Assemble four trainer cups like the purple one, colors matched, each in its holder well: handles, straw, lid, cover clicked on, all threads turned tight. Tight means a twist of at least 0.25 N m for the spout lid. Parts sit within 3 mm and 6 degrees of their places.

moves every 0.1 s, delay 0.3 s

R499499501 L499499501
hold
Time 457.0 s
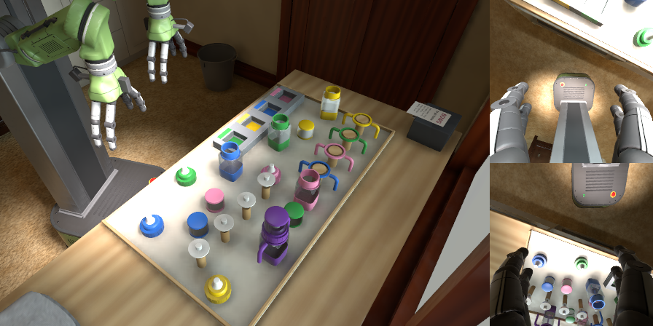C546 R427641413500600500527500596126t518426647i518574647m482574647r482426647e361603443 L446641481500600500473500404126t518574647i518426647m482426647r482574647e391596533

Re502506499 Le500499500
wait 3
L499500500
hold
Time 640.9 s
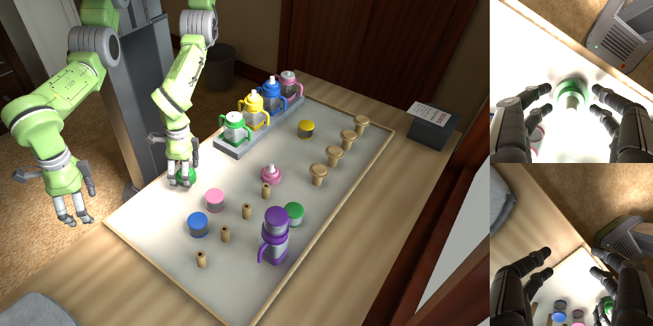C546 R409665369500600500477500597060t519462647i518538646m482538646r482462646e412608446 L460688414500600500514500599061t518538646i518462646m482462647r482538647e469618490

hold
Lt500495500i500506500m500506500r500494500
Lt500489500i500511500m500511500r500489500
Lt500488500i500512500m500512500r500488500
Lt500489500i500512500m500511500r500489500
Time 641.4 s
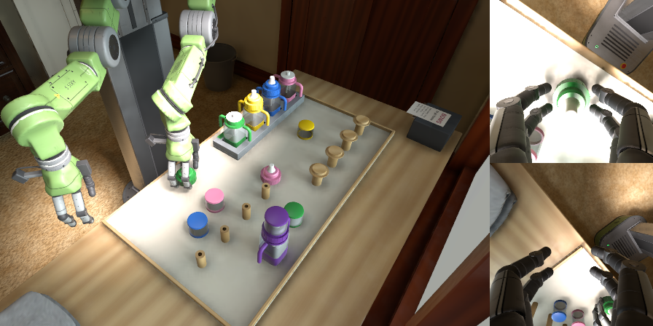C546 R409665369500600500477500597060t519462647i518538646m482538646r482462646e412608446 L460689414500600500514500599060t518538646i518462646m482462647r482538647e469618491

Lt500497499i500505499m500504499r500496499
Lt500492497i500512496m500512496r500489496
Lt500487495i500520493m500520493r500482493
Lr500482494
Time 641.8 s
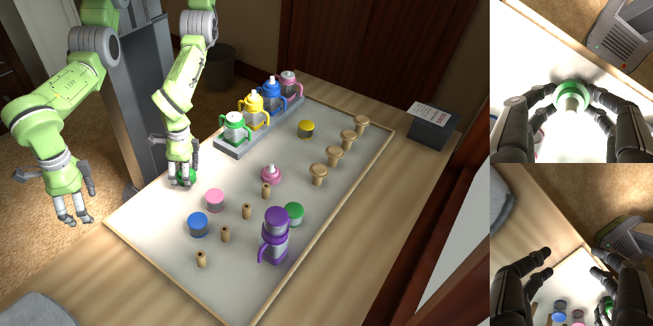C546 R409665369500600500477500597060t519462647i518538646m482538646r482462646e412608446 L460688414500600500514500599044t518530647i518470647m482470648r482529647e469618491

Li500519495m500518495
L500498501
L502492503500499500500
L505483507500496500500
L509472511500493500500
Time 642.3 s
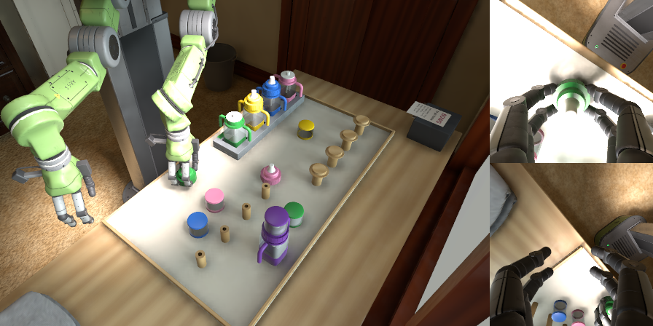C546 R409665369500600500477500597060t519462647i518538646m482538646r482462646e412608446 L460689414500600500514500599042t519529646i518471646m482472646r482528646e469618491

L513463515500491500500
L516458519500488499500
L520457522501485499500
L522459524501483500500
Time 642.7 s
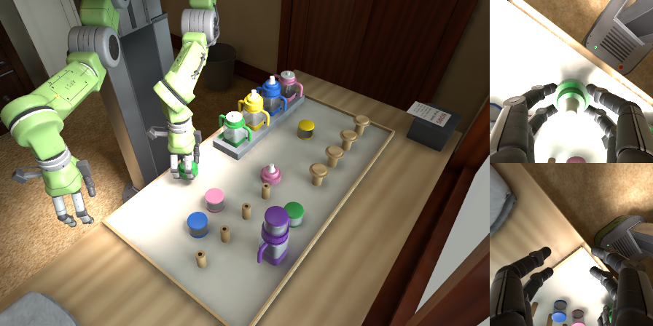C546 R409665369500600500477500597060t519462647i518538646m482538646r482462646e412608446 L462682416500600500508500600042t519529646i518471646m482472646r482528646e470618494

R500499501 L524463526501482500500
L526471527501481500500
L526479528501481500500
L526487528501481500500
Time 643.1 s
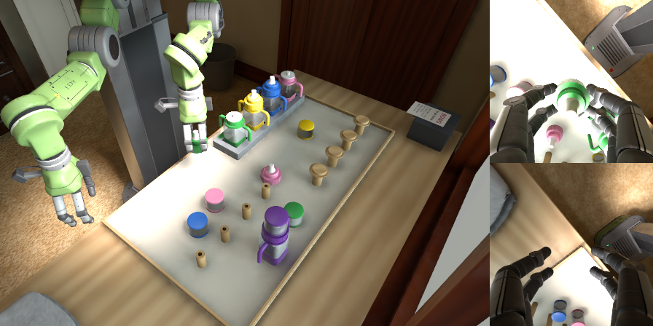C546 R409665369500600500477500597060t519462647i518538646m482538646r482462646e412608446 L472661427500600499484501599042t519529646i518471646m482472646r482528646e474615504

L526494528501481499500
L524498526501482499500
L521500523501484500500
L517500519501487500500
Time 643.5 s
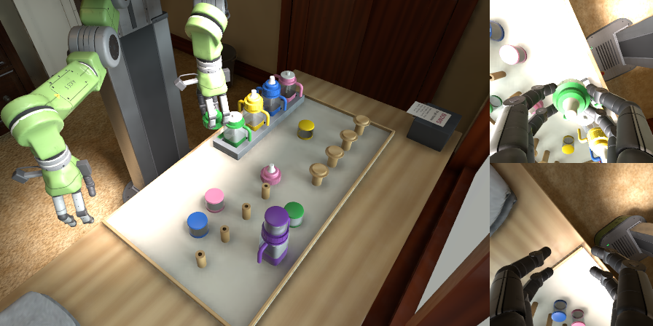C546 R409665369500600500477500597060t519462647i518538646m482538646r482462646e412608446 L484653438500600499456501590042t519529646i518471646m482472646r482528646e477615513

L513500515501490499500
L509500510501494499500
L505500506500497500500
L502499504500498500500
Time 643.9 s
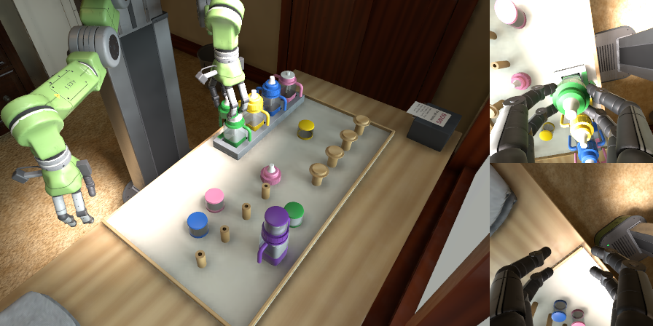C546 R409665369500600500477500597060t519462647i518538646m482538646r482462646e412608445 L491653446500600499439500579042t519529646i518471646m482472646r482528646e478616518

L501500503
hold
hold
hold
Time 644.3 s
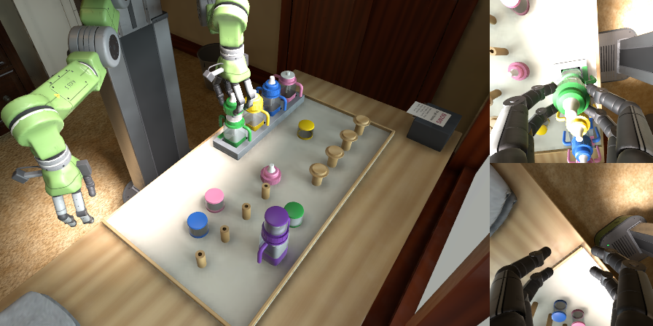C546 R409665369500600500477500597060t519462647i518538646m482538646r482462646e412608446 L494653449500600500434500575042t519529646i518471646m482472646r482528646e478616520

L500505499505500501500
L501510497509500502500e504487482
L501512496511500503500
L501512497510500503500
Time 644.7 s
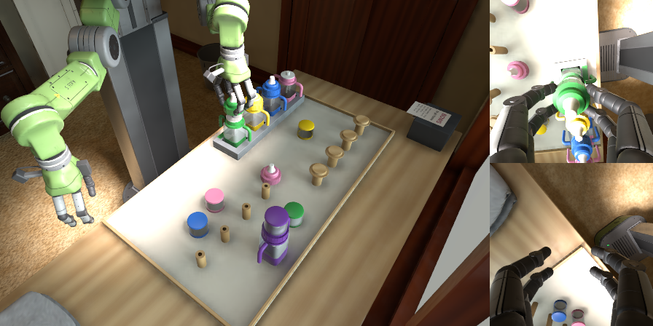C546 R409665369500600500477500597060t519462647i518538646m482538646r482462646e412608446 L494654449500600501434499575042t519529646i518471646m482472646r482528646e478616520

L501510500506500501500
L500504502
L498501505
L498500508499500500500
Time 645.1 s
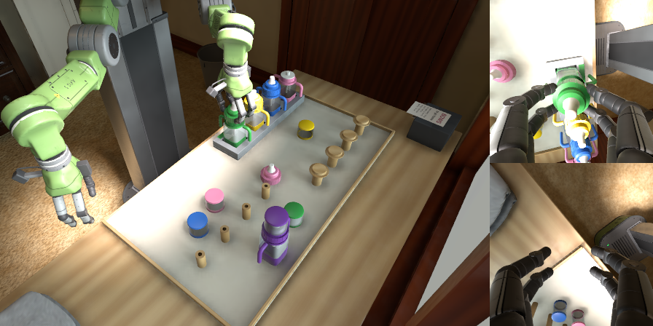C546 R409665369500600500477500597060t519462647i518538646m482538646r482462646e412607446 L495659448496598517434485573042t519529646i518471646m482472646r482528646e480611512

L499501506496500499500
R500499501 L499502504493500499500
L499502504491500498500
L500502504490500498500
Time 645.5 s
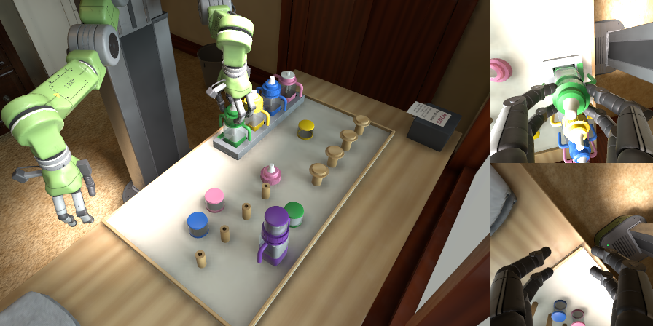C546 R409665369500600500477500597060t519462647i518538646m482538646r482462646e412607446 L494660449497599516434486574042t519529646i518471646m482472646r482528646e480611513

L500502502492500498500i501519495m501518495r501483496
L500503501495500499500
L500503500
L500503500
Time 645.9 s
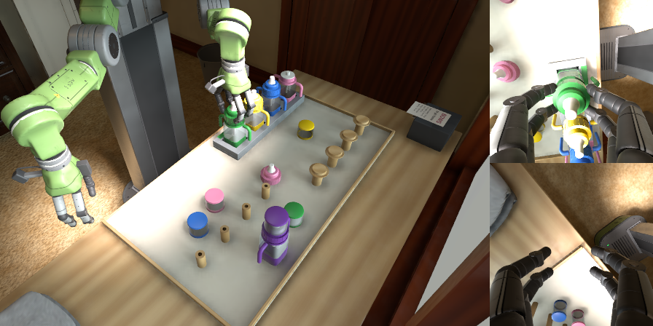C546 R409665369500600500477500597060t519462647i518538646m482538646r482462646e412607446 L494661450499600503434497575042t519529646i518471646m482472646r482528646e478618520

hold
hold
L500501502500522499500i501518495m501517495r501483495
L500501501500544499500
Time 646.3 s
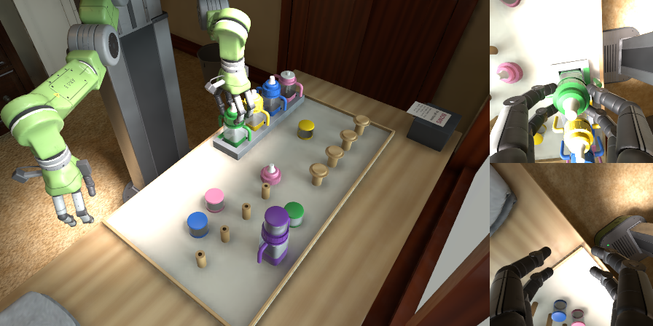C546 R409665369500600500477500597060t519462647i518538646m482538646r482462646e412607446 L494662449500600500434500575042t519529646i518471646m482472646r482528646e478620522

L501501501500551500500i501519495m501517495r501483495
L501501501500552500500
L500501501500552500500i501519495m501517495r501483495
L500501501501552500500i501519495m501517495r501483495
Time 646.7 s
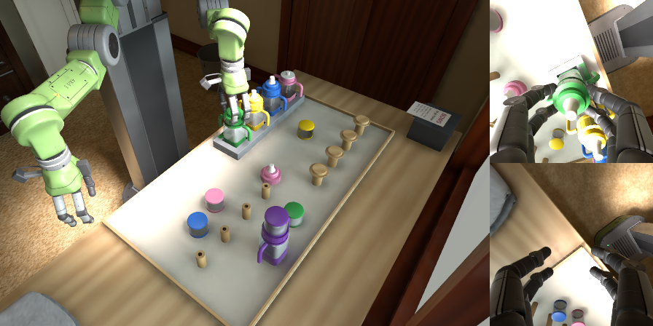C546 R409665369500600500477500597060t519462647i518538646m482538646r482462646e412607446 L494662449500600500479500598042t519529646i518471646m482472646r482528646e477618522

L500501502500552500500i501519495m501517495r501483495
L500501502500552500500i501519495m501517495r501483495
L500501502500552499500i501519495m501517495r501483496
L500501501500551499500i501519495m501517495r501483496
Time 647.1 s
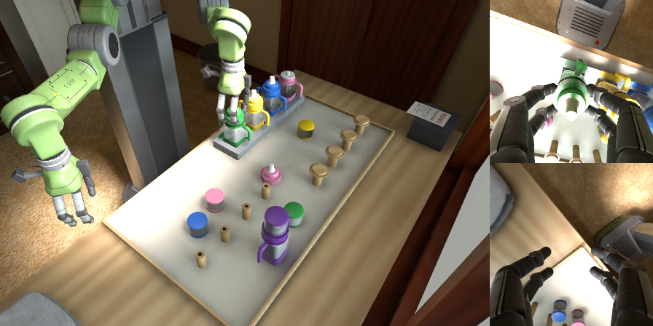C546 R409665369500600500477500597060t519462647i518538646m482538646r482462646e412607446 L494662449500600500554500584042t519529646i518471646m482472646r482528646e477615523

L500501502500551500500i501519495m501517495r501483496
L500501502500552500500i501519495m501517495r501483495
L500501502500552500500i501519495m502517495r502483495
L500501502500551499500i502519495m502517495r502483495
